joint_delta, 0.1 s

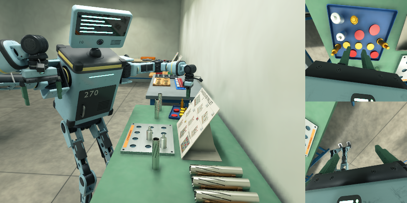R joints 144 80 -86 121 -67 114 -133, 346 -392 317, 1 1 -100, -1 -100 -1, 110. L joints 107 91 -81 93 90 -92 22, 390 604 142, -1 0 -100, 35 -94 0, 32. Torso joints 428. Base. Camera 1167 -651 542, -64 71 -29, 73 68 2

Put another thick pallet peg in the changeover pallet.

L488505509423496503418500 B500500500
